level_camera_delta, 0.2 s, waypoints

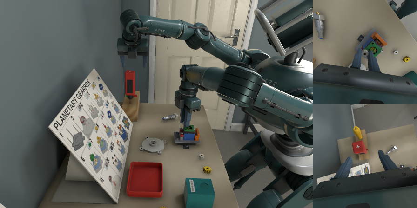R -82 300 910, 0 87 50, 100 -1 2, 74. L 131 493 782, 0 100 0, 45 0 -89, 18. Base. Camera 576, 2 47 88, 100 -3 0

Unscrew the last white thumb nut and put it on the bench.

R500500500 L500499500500441500494
